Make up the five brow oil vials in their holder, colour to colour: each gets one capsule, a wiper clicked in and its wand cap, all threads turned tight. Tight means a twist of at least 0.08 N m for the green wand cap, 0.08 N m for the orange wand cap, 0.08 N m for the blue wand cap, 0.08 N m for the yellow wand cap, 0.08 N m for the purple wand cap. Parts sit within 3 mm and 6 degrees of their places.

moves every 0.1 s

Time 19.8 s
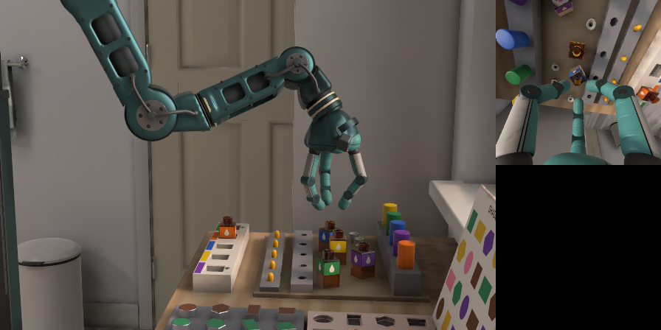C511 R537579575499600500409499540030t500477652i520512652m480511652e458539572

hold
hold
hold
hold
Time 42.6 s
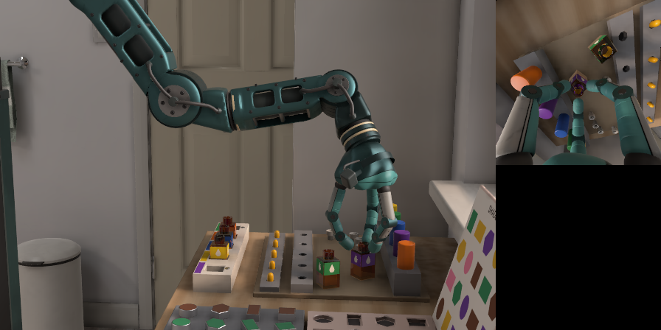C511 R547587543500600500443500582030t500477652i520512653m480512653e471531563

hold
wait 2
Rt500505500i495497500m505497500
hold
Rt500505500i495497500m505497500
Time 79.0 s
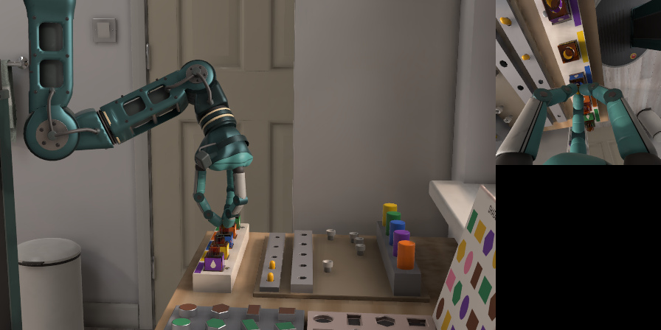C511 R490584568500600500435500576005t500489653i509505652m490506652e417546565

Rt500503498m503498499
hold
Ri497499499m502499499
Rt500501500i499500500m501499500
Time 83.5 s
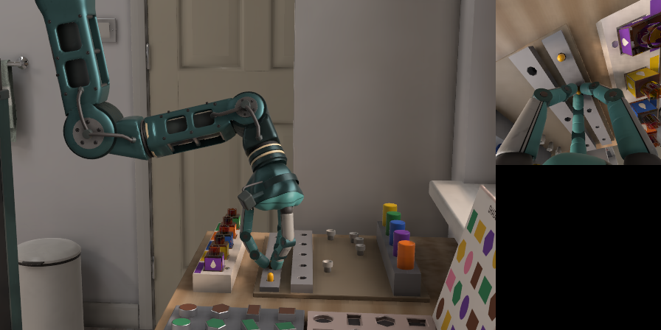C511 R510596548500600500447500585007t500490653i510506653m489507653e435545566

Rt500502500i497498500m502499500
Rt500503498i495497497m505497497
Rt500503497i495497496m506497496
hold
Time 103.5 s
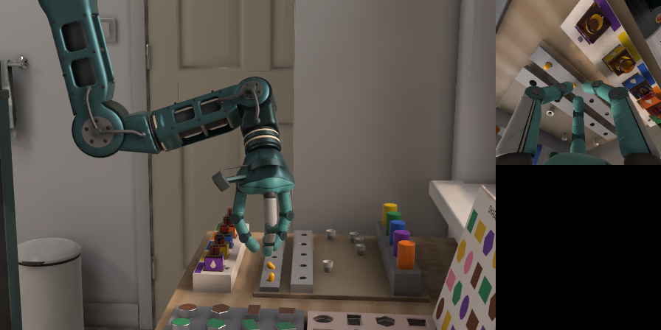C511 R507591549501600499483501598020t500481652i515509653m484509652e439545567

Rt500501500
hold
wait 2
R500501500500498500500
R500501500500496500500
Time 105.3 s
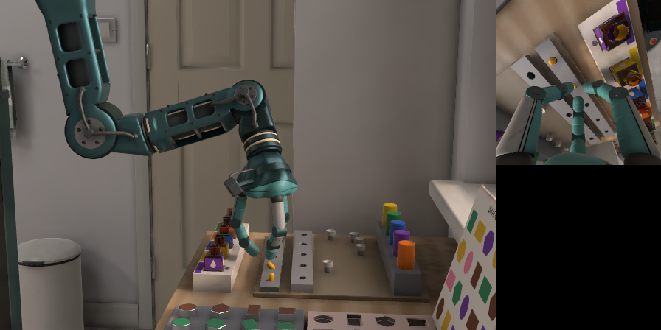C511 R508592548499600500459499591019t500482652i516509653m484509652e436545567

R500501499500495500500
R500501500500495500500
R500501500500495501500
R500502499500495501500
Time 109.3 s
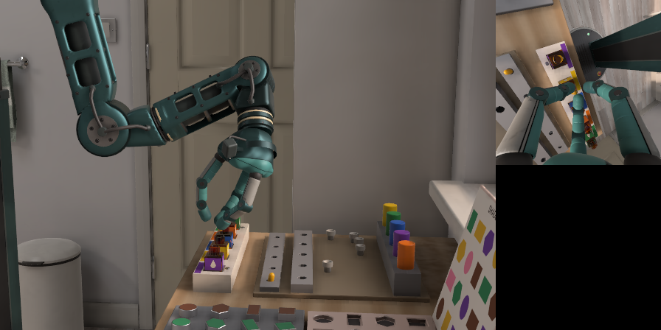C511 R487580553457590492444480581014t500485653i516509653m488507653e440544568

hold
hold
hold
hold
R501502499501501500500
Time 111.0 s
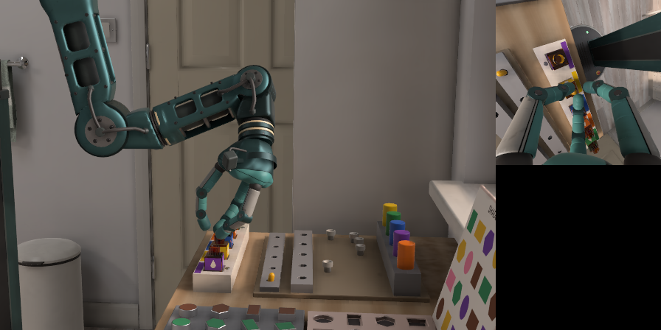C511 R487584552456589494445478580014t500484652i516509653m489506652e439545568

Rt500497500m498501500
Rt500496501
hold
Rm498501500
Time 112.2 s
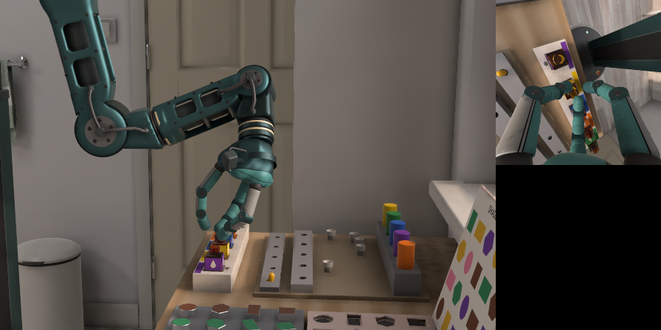C511 R487584552456589494445478580019t500480653i516509653m486508651e439545568

R503493500
R505488501m497502501
R506485501m499500500
R506487501m501499500
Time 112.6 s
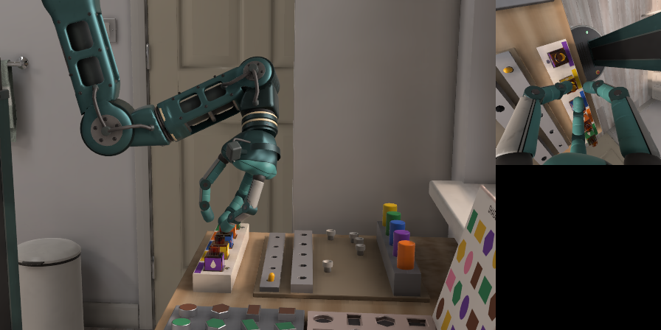C511 R489579553456590494444478580022t500480653i516509653m483510653e442544568

R503493500
hold
R500500500
hold
R501499499t500502500
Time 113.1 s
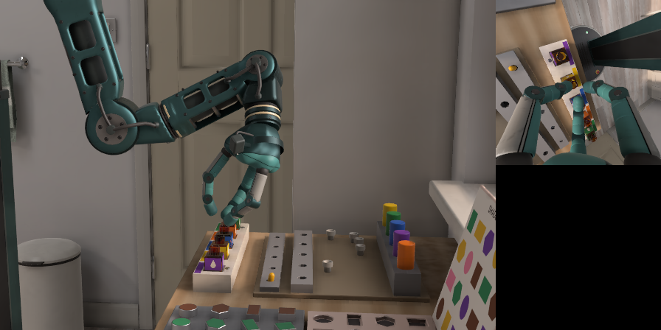C511 R490578553456589494445478580021t500480653i516509653m484509653e444544568

R504495496500502497500
R508494491500503494500
R513499486499505491500
R517505482499507489500
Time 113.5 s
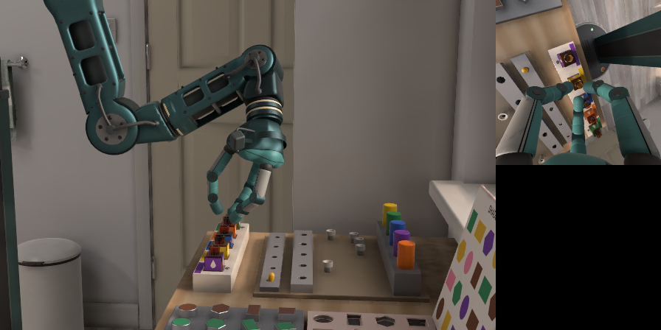C511 R494576549463593496447482583020t500482653i516509653m484509653e444543567

R519509480499507487500
R519511480500507486500
R518513480500507486500
R517514480500507486500
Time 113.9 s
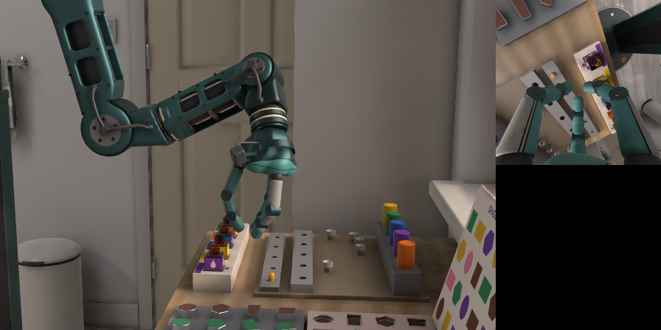C511 R503581540481598499454492588020t500482653i516509653m484509653e443544565

R515516482500507487500
R513517485500506488500
R509517489500504492500
R505514494500503495500
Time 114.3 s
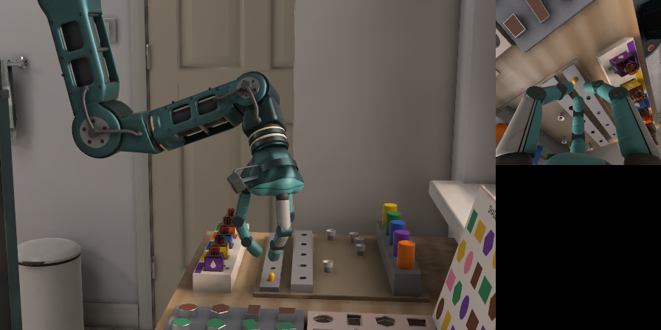C511 R509588534497600500461499592020t500482653i516509653m484509653e440544563

R502508498
hold
hold
R500499500
hold
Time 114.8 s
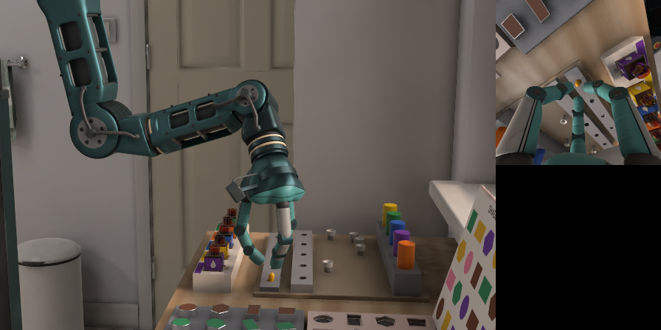C511 R509590533500600500462500593020t500482653i516509653m484509653e439544564

hold
R501507500
R501513500
R500515500
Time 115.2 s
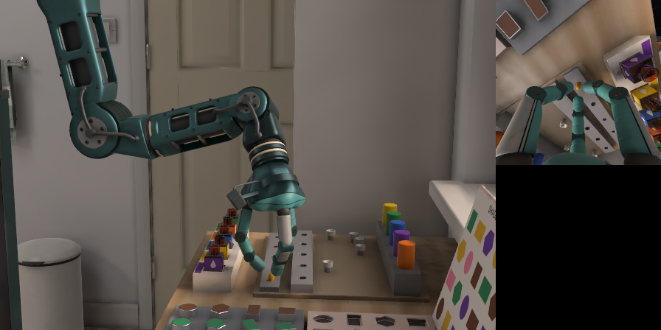C511 R509594533499600500462500593020t500482653i516509653m484509653e439544564

R500513500
R500508500
hold
hold
Rt500503500i497498500m503498500
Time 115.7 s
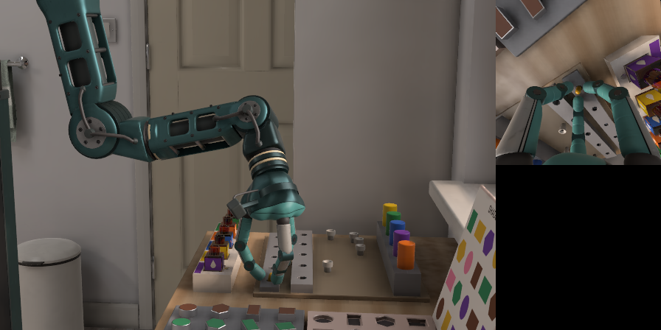C511 R510597533500600500462500593019t500482653i516509653m484509653e439545564

Rt500506500i495497500m505497500
hold
Rt500506500i495497500m505497500
Rt500506500i495497500m505497500
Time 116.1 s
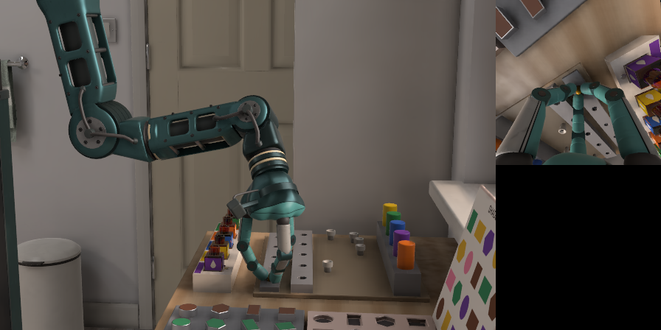C511 R509597533500600500462500593008t500488653i511506653m489506653e439545564

Rt500504500i495497500m505497500
Rt500503498i495497497m505497497
Rt500504496i493496495m507496495
hold
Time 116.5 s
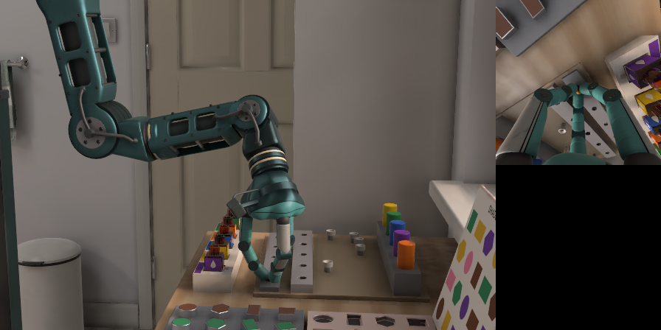C511 R509597533500600500462500593006t500489653i510506653m490506653e439545564

Ri494497496
Rt500504498m506497497
hold
hold
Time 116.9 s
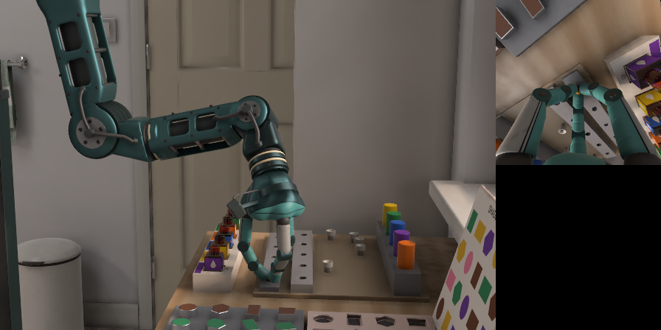C511 R509597533500600500462500593005t500489652i510506652m490506653e439545564

R499491500
R496481500
R484474503500502499500
R470472506500505499500
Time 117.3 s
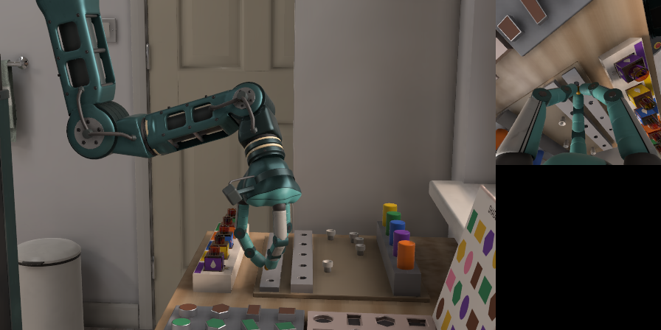C511 R507590534500600500463500593005t500489652i510506652m490506653e436545564

R460473509500507500500
R457477509500507501500
R466489507500505501500
R478500504500504501500
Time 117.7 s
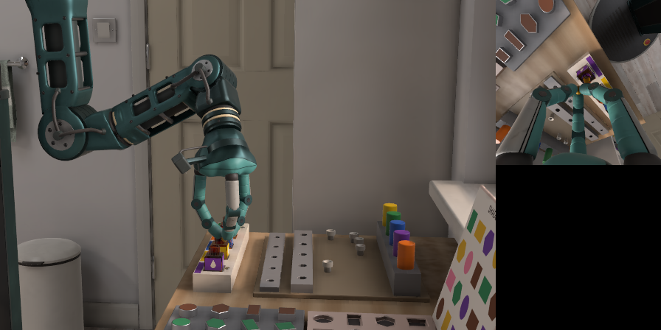C511 R491581537501600500471501596005t500489652i510506652m490506653e424546567

R490503502
hold
hold
R500500500
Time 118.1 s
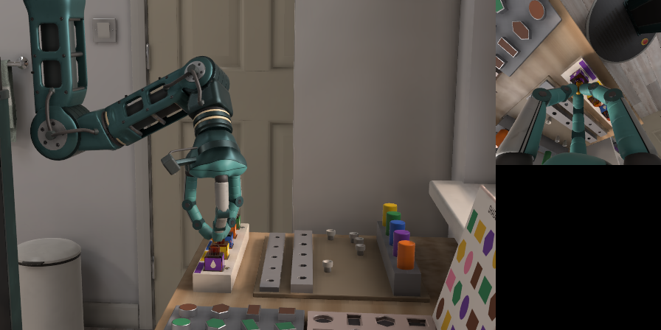C511 R487581538500600500474500597005t500489652i510506652m490506653e422546567

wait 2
R499501500
R499503499
R499504499
R500505500
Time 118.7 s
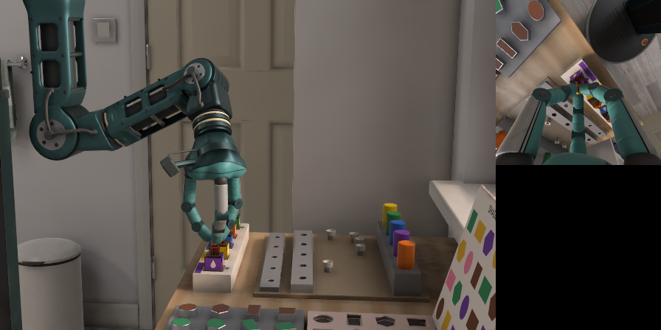C511 R487582537500600500474500596005t500489652i510506652m490506653e421546568

R500505500
R500505500
hold
hold
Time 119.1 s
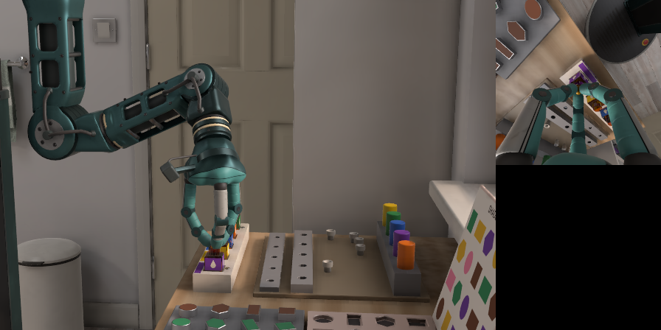C511 R487584537500600500474500597005t500489652i510506652m490506653e421546568

hold
Rt500502499i497498498m503498498
Rt500499500i499500500m501500500
Ri501500500m499500500
Rt500498500i501501500m499501500
Rt500498500i502501500m498501500
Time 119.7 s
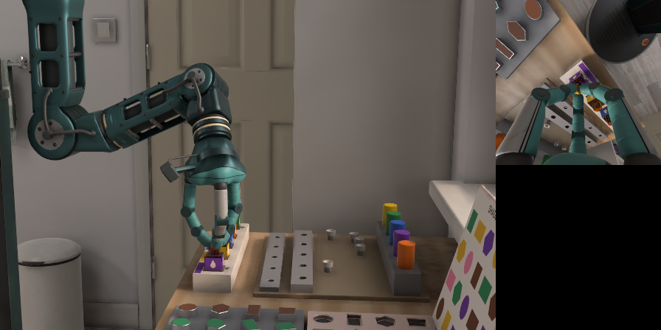C511 R487584537500600500474500596008t500488652i511506653m489506653e421546568

Rt500497500i503502500m497502500
Rt500492500i507504500m492504500
Rt500492500i507504500
hold
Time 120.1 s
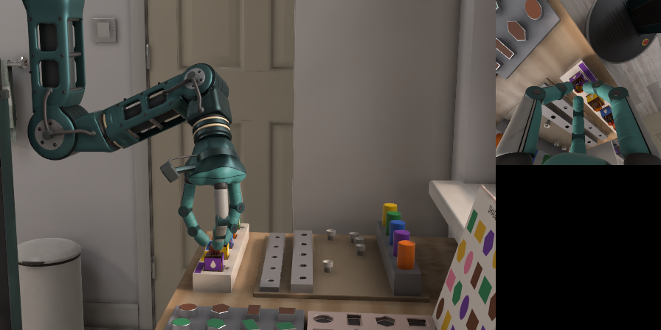C511 R487584537500600500474500596022t500480652i516509653m483510653e421546568

hold
hold
hold
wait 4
R501494502
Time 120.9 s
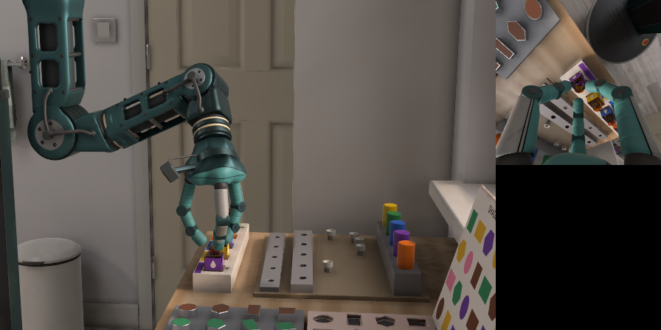C511 R487584538500600500474500597027t500478652i519511653m481511653e421546568

R503485506500498500500
R512484515500495500500
R524491526500491500500
R535499532500490500500
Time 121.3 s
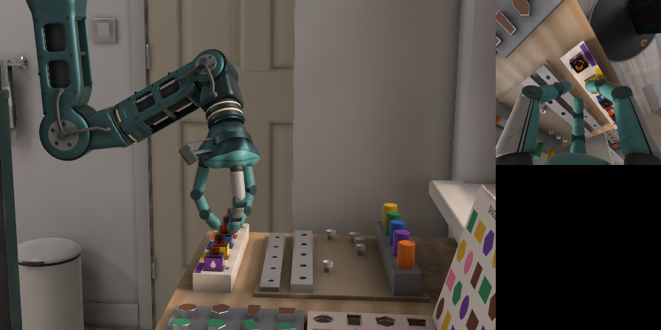C511 R494579546500600499465501594027t500478652i519511653m481511653e426546567

R543503531501492500500
R547505527501494500500
R548506524500496500500
R548506522500498499500
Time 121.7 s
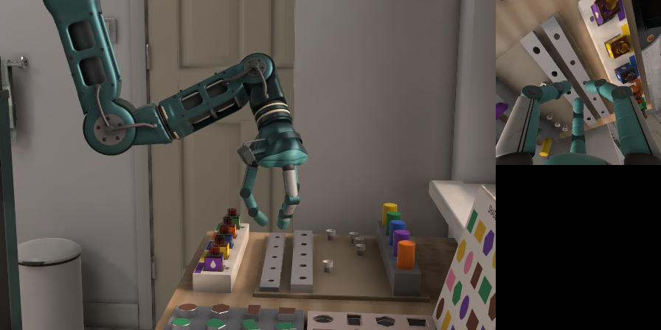C511 R515581557500600499457501590027t500478652i519511653m481511653e442544568

R548506521501499499500
R548506521
R549506520
R549506520500501499500
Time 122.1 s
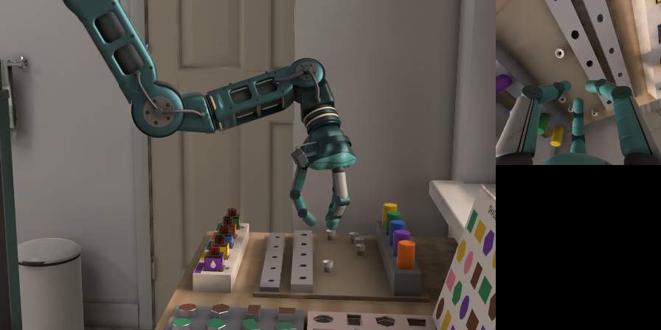C511 R536584566500600500457500590027t500478652i519511653m481511653e462537572

R546507519
R537509515500502500500
R523514509
R510513504
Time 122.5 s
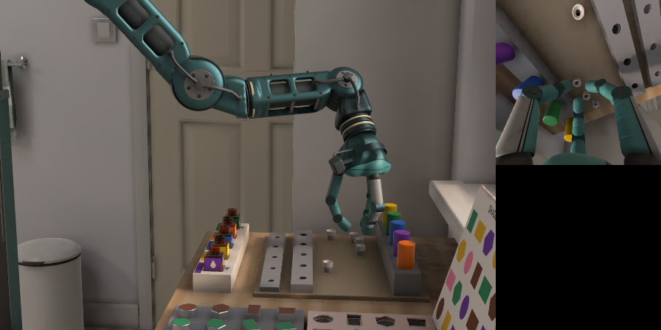C511 R550589572499600500459500591027t500478652i519511653m481511653e478526576

R502507501
hold
hold
hold
hold
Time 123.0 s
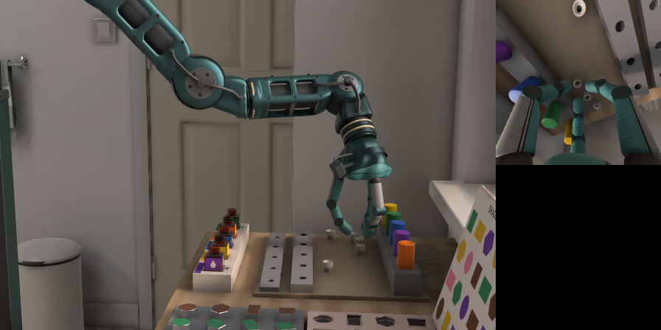C511 R550590572500600500459500591027t500478652i519511653m481511653e478526577

R501508499
R501515499
R500517500
R500515500
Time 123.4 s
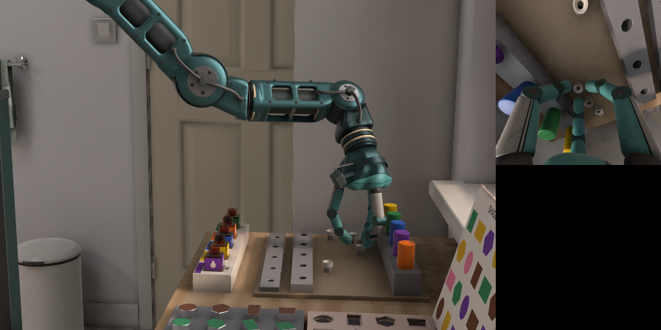C511 R551595572500600500459500591027t500478652i519511653m481511653e480525577

R500509500
R500503500
hold
hold
Rt500505500i495497499m505497499
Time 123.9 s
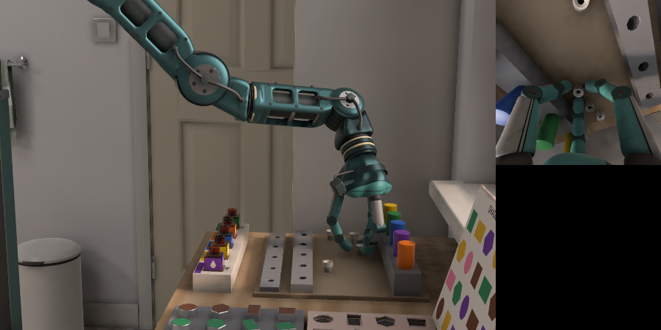C511 R551597572500600500459500591027t500478652i519511653m481511653e480524577

Ri495497499
Rt500505500i496497500m505497500
Rt500505500i496498500m504498500
Rt500505500i497498500m504498500
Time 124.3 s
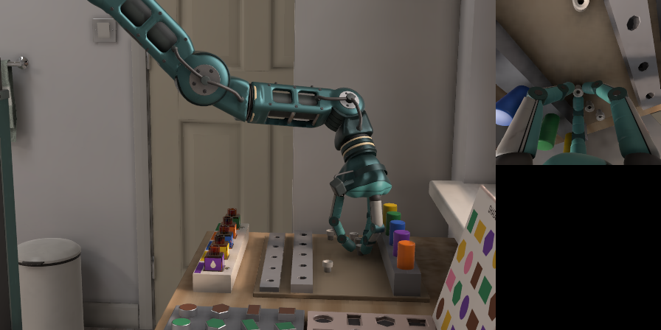C511 R551597572500600500459500591015t500484653i514508652m486508653e480524577

Rt500502500i496498500m502499500
Rt500503498i495497497m505497497
Rt500507496i490494494m510494494
Rt500511494i487492491m515492491
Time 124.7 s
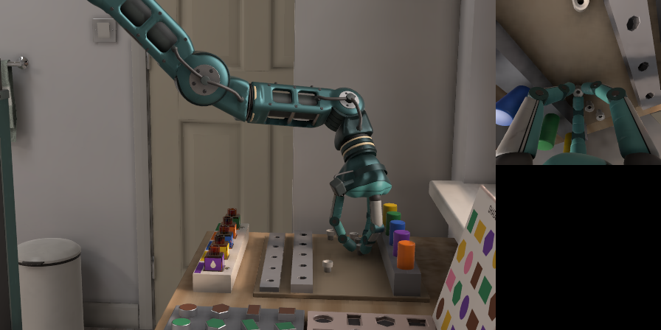C511 R551597572500600500459500591013t500485652i513507652m488507652e480524577

Ri487493493
Rt500510495m513493493
hold
hold
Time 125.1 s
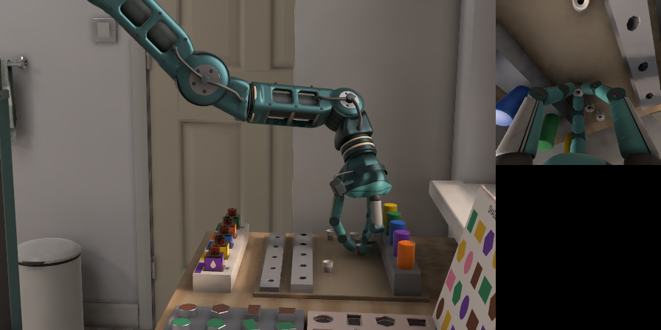C511 R551597572500600500459500591012t500486652i513507652m488507652e480524577

R497490500
R491482499500499499500
R476482498500496499500
R459487497500494500500
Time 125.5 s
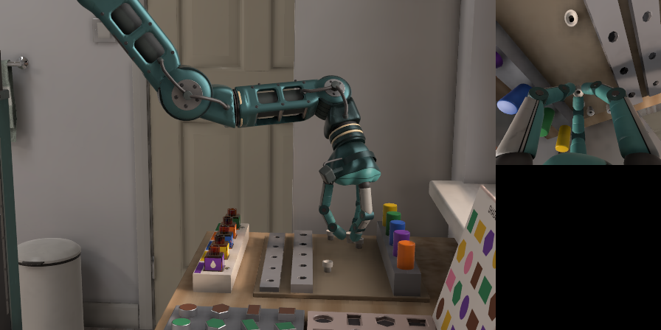C511 R546592571501600500457501590012t500486652i513507652m488507652e473530576

R449489497500493501500
R447489497500493501500
R446490496500492501500
R446490496500492501500
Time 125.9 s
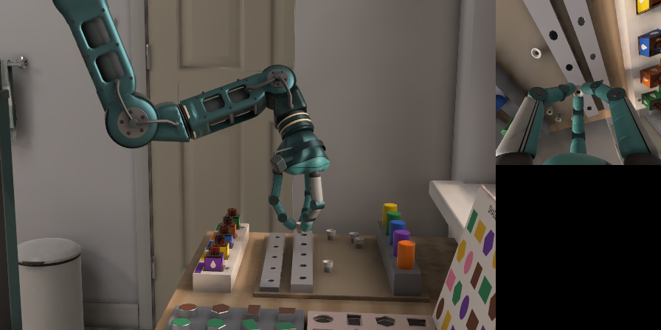C511 R520586570501600500446500584012t500486652i513507652m488507652e450542572

R446489496500493500500
R446489496500493500500
R448488496500493501500
R452488497500494501500
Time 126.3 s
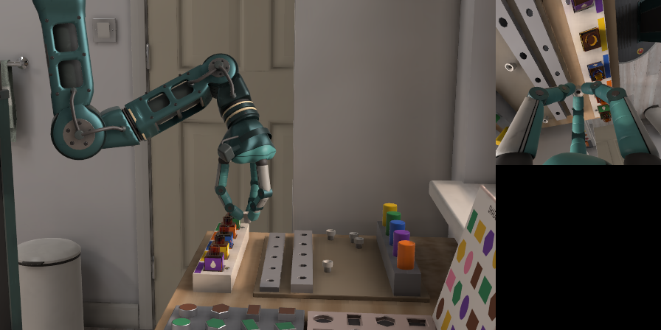C511 R498581568501600500437501578012t500486652i513507652m488507652e428546568

R465496497500496501500
R480505498500498501500
R493506499
R499503500
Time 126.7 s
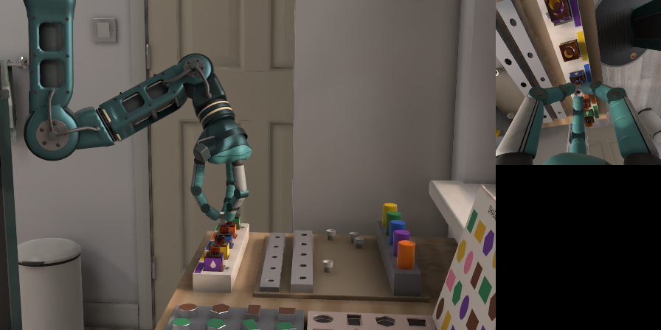C511 R490582568501600500435501576012t500486652i513507652m488507652e417546565

hold
hold
hold
R500502499
R501503499500499500500
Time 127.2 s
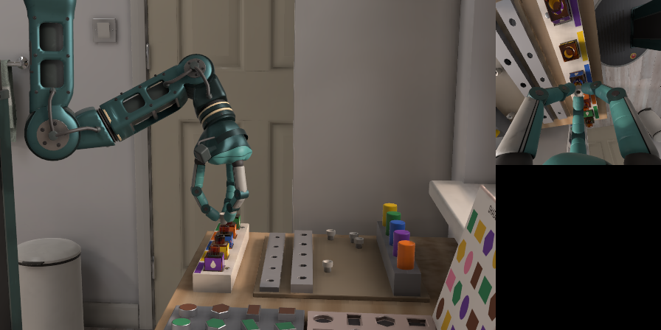C511 R490582568500600500435500576012t500486652i513507652m488507652e418546565

R501505500
R500506500
R500506500
R500505500
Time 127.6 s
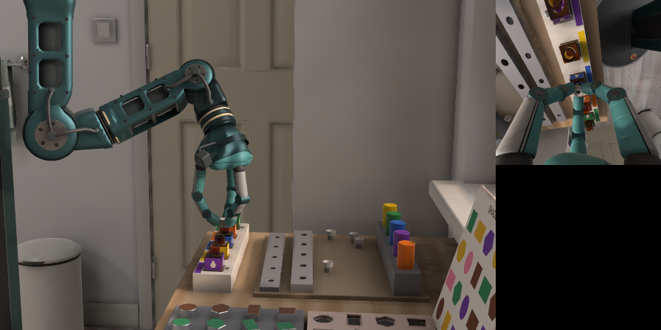C511 R490584568500600500434500576012t500486652i513507652m488507652e417546565

R499504500
Ri487492492m512493493
R500500500
hold
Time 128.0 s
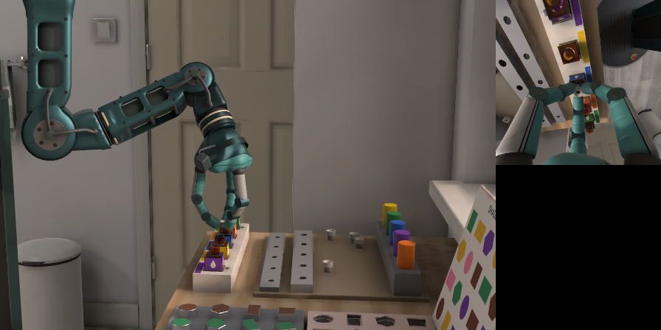C511 R490585568500600500435500576011t500486652i512507652m488507652e416546565

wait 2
Rt500505498i493495497m507496497
Rt500501500i499500500m501500500
Rt500499500i501500500m499500500
Rt500498500i501501500m499501500
Rt500498499i501501499m498501499
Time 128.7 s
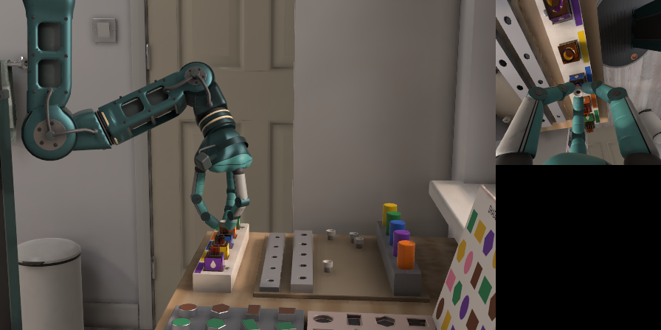C511 R490585568500600500435500576015t500484652i514508652m487508652e416546565

Rt500498499i502501499
Rt500498500m498501500
Rm498501500
Ri501501501
Rt500499500i501501501m498501500
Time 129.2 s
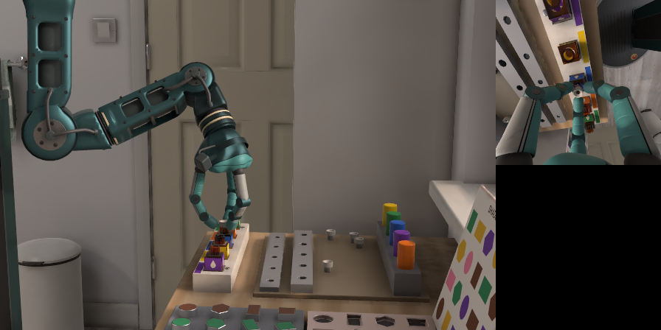C511 R490585568500600500435500576020t500482652i516509651m484509652e416546565

R500498500
R500494500
R500491500
R500490500
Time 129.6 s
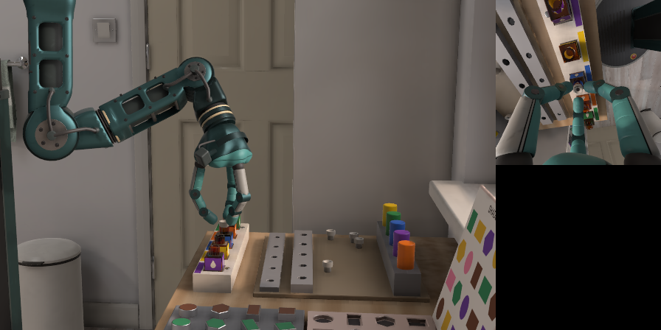C511 R490583568501600500435500576022t500481652i517510652m483510652e417546565

R500492500
hold
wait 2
Rt500504500i496498500m503498500
hold
